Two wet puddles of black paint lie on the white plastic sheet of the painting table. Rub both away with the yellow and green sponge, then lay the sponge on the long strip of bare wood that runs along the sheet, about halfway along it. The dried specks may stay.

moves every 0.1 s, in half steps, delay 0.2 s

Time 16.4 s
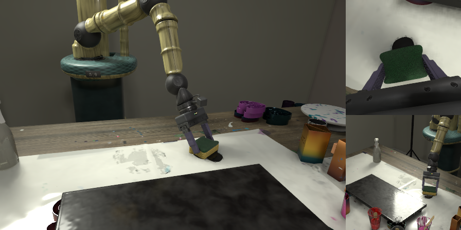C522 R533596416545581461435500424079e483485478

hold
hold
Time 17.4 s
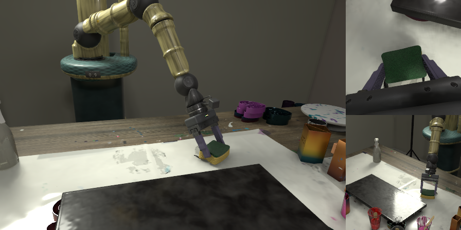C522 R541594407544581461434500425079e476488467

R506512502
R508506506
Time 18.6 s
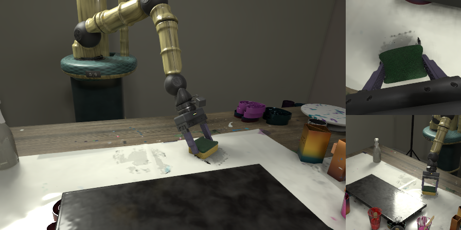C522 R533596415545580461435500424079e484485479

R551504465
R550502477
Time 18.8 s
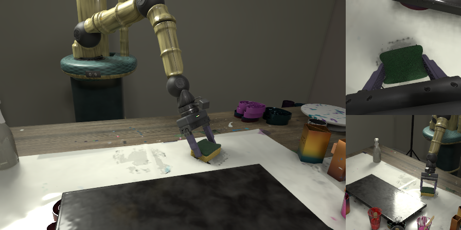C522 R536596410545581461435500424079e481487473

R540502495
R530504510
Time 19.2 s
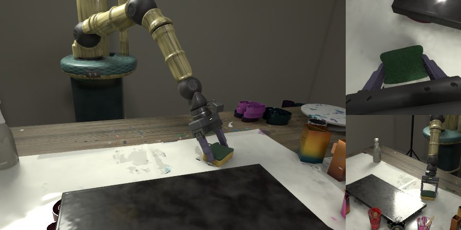C522 R544596406544581461434500425079e476492463

R495504556
R479504560
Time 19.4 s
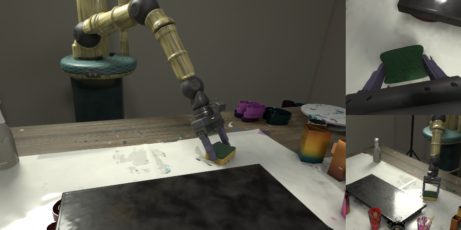C522 R546596409545581461434500425079e478492466

R461502557
R447502551
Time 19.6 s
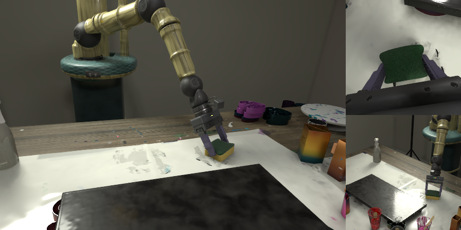C522 R545596415545580461435500424079e482490473

R436502531
R432502511
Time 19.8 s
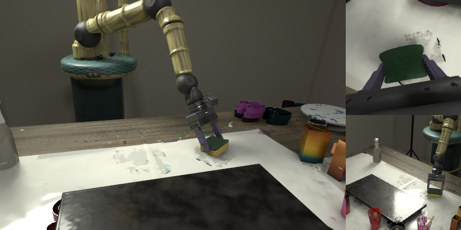C522 R541596421545580461435500424079e487488482

R436502489e492490490
R446502471
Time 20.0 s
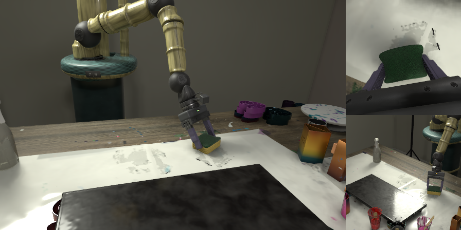C522 R534596424545580461435500424079e490486489

R461502453
R477504444
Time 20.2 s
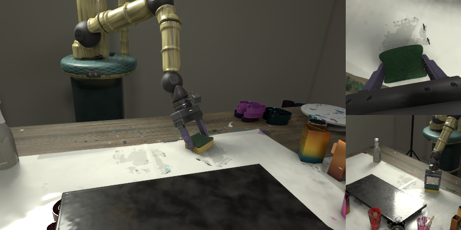C522 R528596423545580461435500424079e489484489

R499504436
R517504434
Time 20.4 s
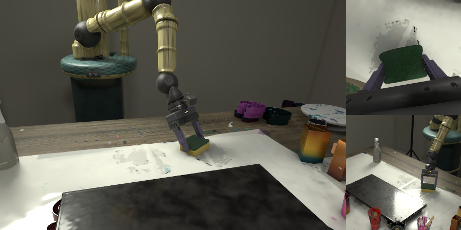C522 R525596417545580461435500424079e487484484

R537504439
R549504447
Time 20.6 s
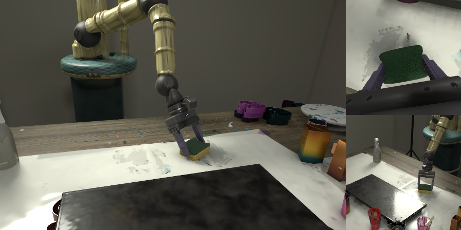C522 R526596411545581461435500424079e484485478

R545502463
R536506479500500500500
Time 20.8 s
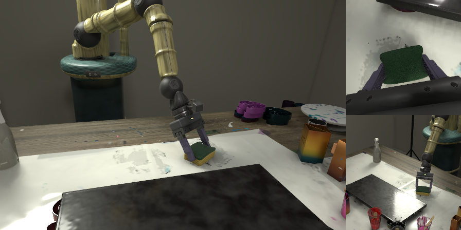C522 R530596405545581461435500424079e480487471

R534504488e449530437
R536502489e447538437
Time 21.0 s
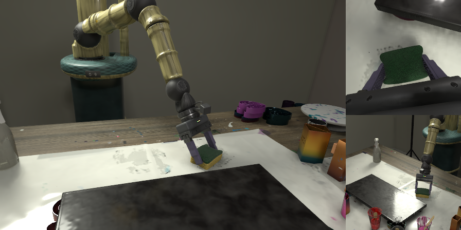C522 R535596401544581461434500424079e475489464

R542500493500500498500e463540455
R550500505e494540482
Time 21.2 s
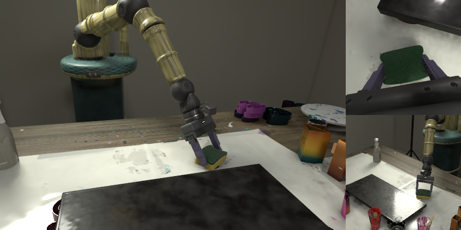C522 R538596400544581461434499425079e470492457

R552502521e516530504
R547502543
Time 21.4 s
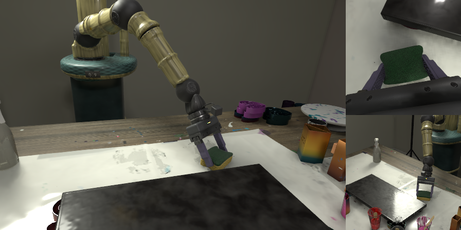C522 R542596399544581461434500425079e465496452

R531502554
R509504560
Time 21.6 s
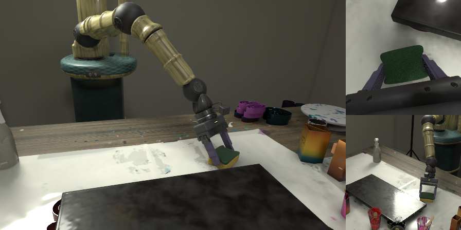C522 R548596402544581461434500425079e467500452

R491504554500500500500e543458559
R481504544e525466540
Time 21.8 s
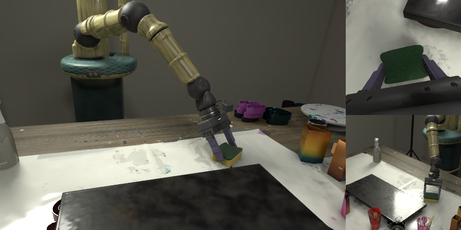C522 R551596408545580461434500425079e471498456

R475504536e496476506
R473504536
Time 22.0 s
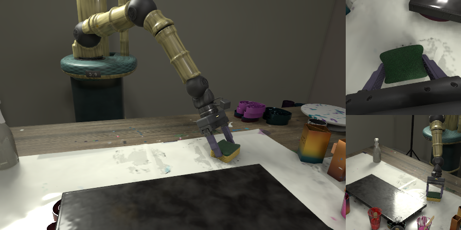C522 R550596413545580460434499425079e475494463

R467504538
R453504541
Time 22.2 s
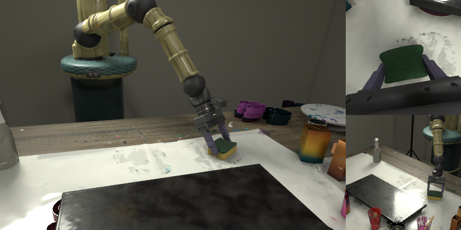C522 R547596416545580460434499425079e475491464

R439492543502498500500
R431468539504496502500
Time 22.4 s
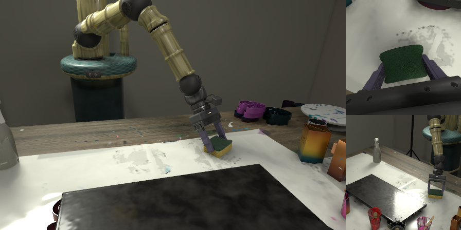C522 R544596420545580460434499425079e471489460

R424452533
R414450533504496504500
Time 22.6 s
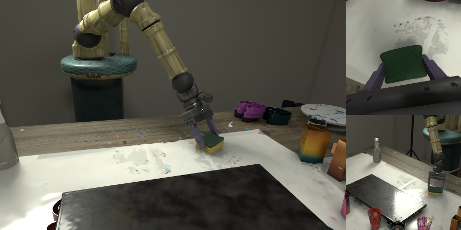C522 R537594424545581461435500424079e465486456

R404460531504494504500
R400468531504494504500
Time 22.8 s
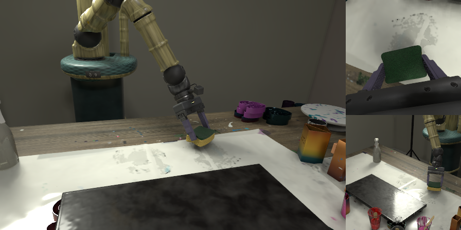C522 R528589428544581462436500423079e458479454

R410480527504496504500
R436496519
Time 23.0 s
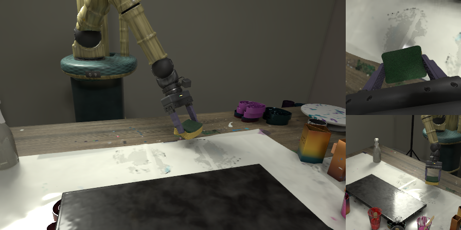C522 R517585431544582464437500422079e450473452

R462504513502498502500e480492496
Re496494502
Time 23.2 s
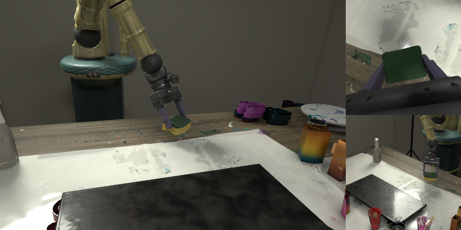C522 R508583433543583466438500421079e442469450

R496500502
hold
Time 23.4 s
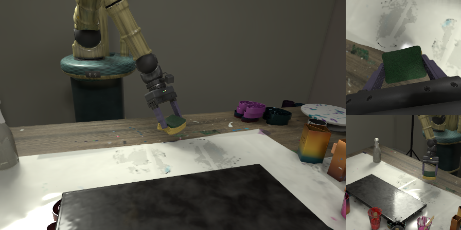C522 R505584434543584466439500421079e439468450

hold
hold
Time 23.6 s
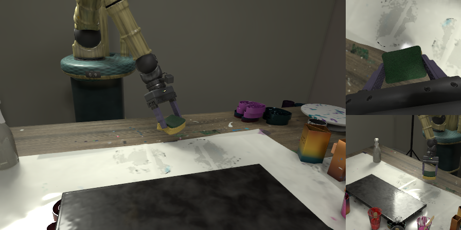C522 R505584435543584467439500421079e439468450

R484500504
R468498508500498502500
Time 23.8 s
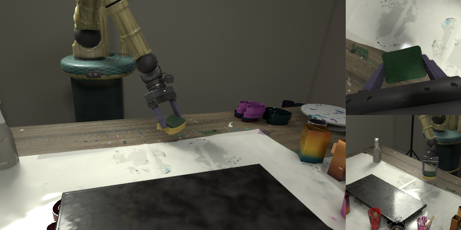C522 R505584435543584467439500421079e439468450

R444498515502496502500
R424500525502496502500
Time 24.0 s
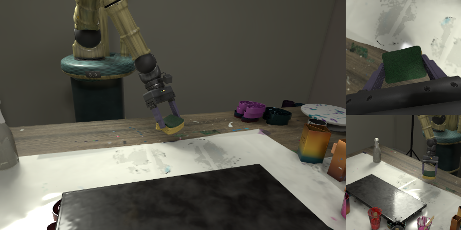C522 R503584435543584467439500421079e439468449

R412500533502496502500
R408502531504496504500
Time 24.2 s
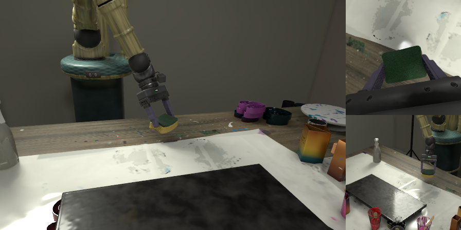C522 R496584437543585468440500420079e434467448

R406508529504496504500
R408512527504496504500
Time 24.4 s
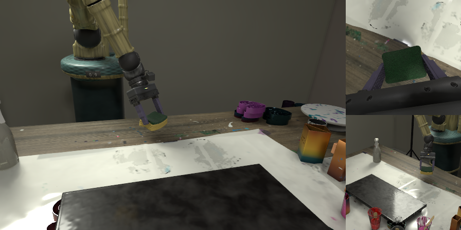C522 R486584441542585469441500419079e427466447

R416524527504496504500
R430536523502496502500e452536473
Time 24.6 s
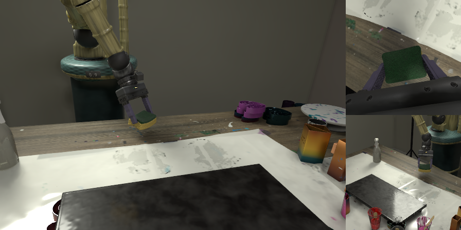C522 R476585444541586471443500418079e419466445

R456540515e472542474
R480536508e486542476
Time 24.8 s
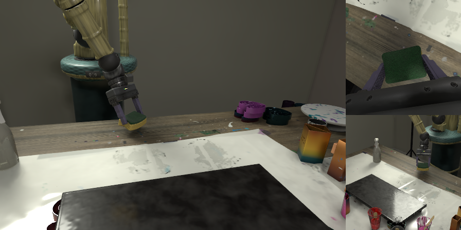C522 R467588447541587473444500417079e412468443

R494526504
R500514502
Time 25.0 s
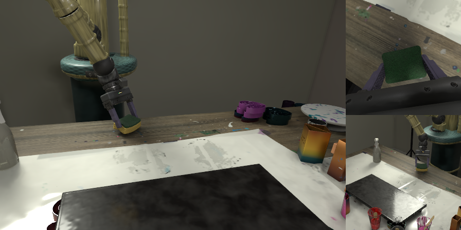C522 R463593448541587473445500417079e408473440

hold
R500502500
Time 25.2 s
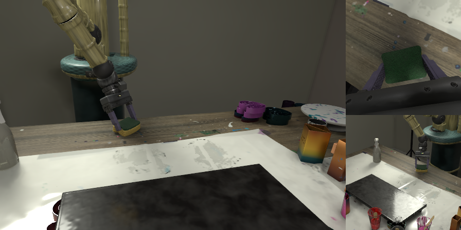C522 R462595448541587473444500417079e408477438

hold
hold
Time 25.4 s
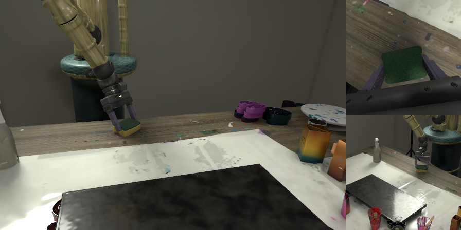C522 R462595448541587473444500417079e408477437

R502500500500500500531
hold
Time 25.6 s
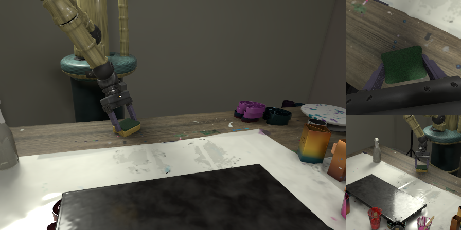C522 R462596448541587473444500417079e408478437

R500500500
R498498502
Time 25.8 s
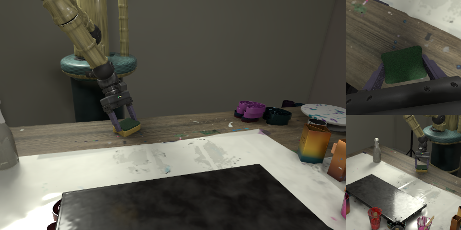C522 R463596448541587473445500417090e408478437

hold
hold
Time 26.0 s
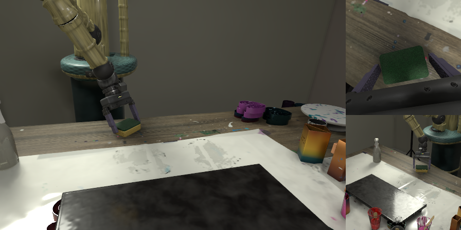C522 R462596448541587473444500417110e408478437

R502496500
R502482500500500502500
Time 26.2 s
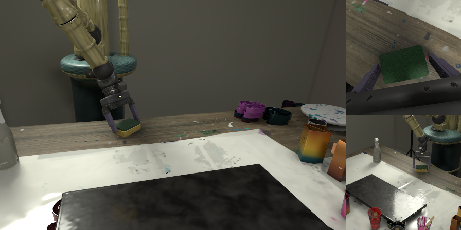C522 R462596448541587473444500417110e408477438

R500464500502500504500
R500438502504500506500
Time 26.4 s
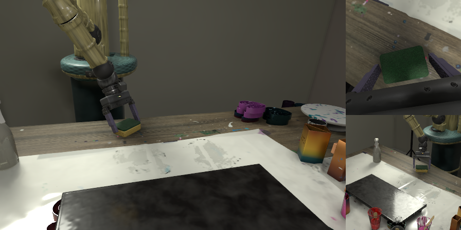C522 R462595448541587473444500417110e408477438

R498414502504500506500
R498404500504500506500
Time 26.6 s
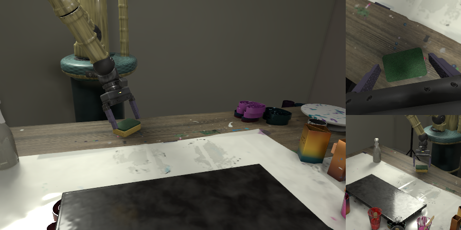C522 R462590448539588474444500417110e409472440

R498408498504500506500
R500428500504500506500
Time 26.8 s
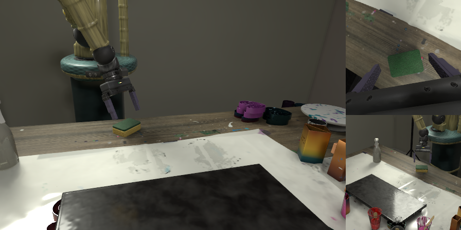C522 R462580448537590475444500417110e409460448

R500452500
R500478500502500502500
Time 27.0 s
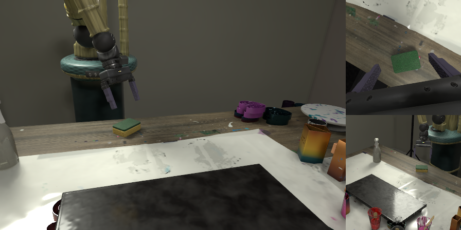C522 R462570448535591476444500417110e410447459

hold
R500500500
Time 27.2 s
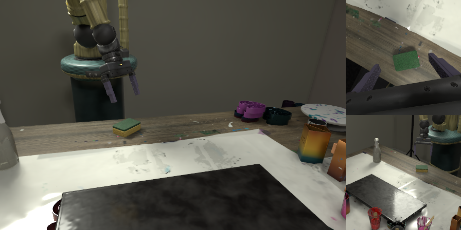C522 R462566448534591477444500417110e411441466

hold
R500500500
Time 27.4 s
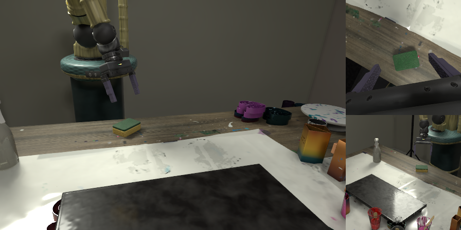C522 R463566448534591478445500417110e411440468

R498500498
R496500496
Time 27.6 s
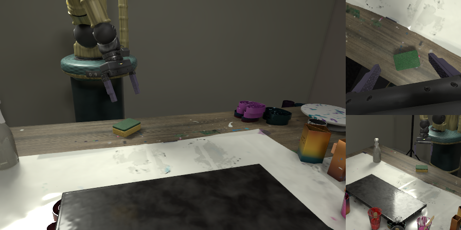C522 R463566449534591478445500417110e412440468

R496500496
hold
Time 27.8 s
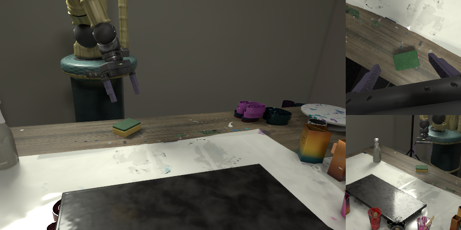C522 R462566448534591478444500417110e412440468

hold
hold
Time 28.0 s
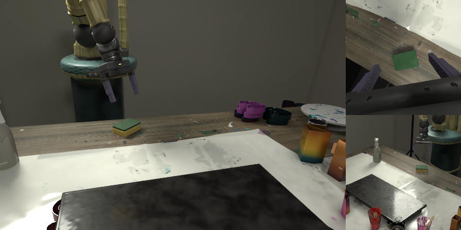C522 R462566448534591478444500417110e411441467

hold
hold
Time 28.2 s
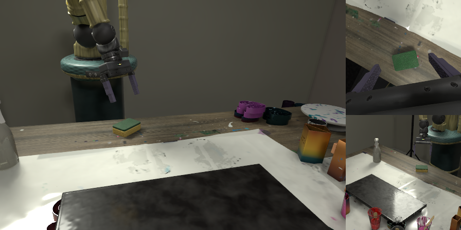C522 R462566448534591477444500417110e411441467

hold
hold
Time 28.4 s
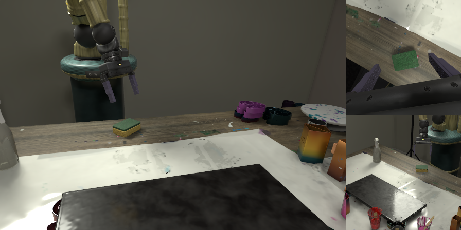C522 R462566448534591477444500417110e411441467

hold
hold
